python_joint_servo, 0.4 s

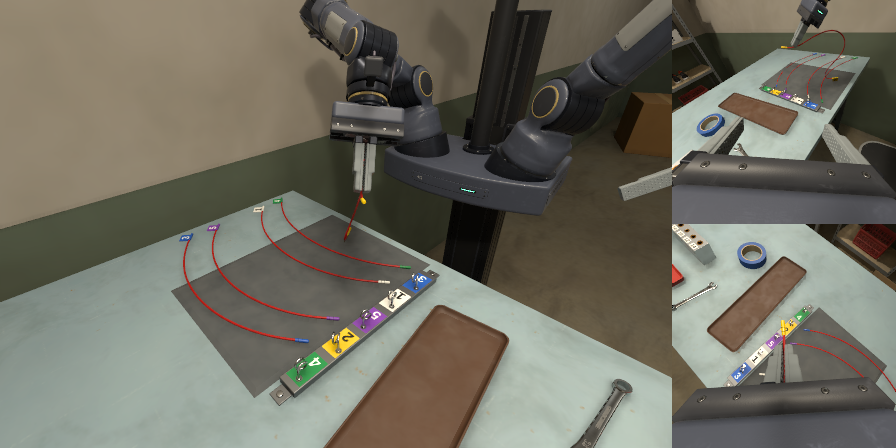R joints 2 51 47 82 108 -47 20, 613 43 226, 51 32 -80, 67 -74 13, 3. L joints 49 20 -1 96 52 77 35, 439 388 238, 55 -72 -43, -84 -48 -25, 110. Torso joints 519. Camera 1008 333 447, -65 -57 -51, -65 76 -2
right.servo_j([0.041, 0.897, 0.820, 1.439, 1.893, -0.813, 0.356])
right.gripper.move(0.003)
left.servo_j([0.851, 0.345, -0.023, 1.674, 0.903, 1.340, 0.616])
left.gripper.move(0.110)
torso.move(0.519)

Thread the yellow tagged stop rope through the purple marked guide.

right.servo_j([0.058, 0.900, 0.835, 1.439, 1.906, -0.807, 0.312])
right.gripper.move(0.000)
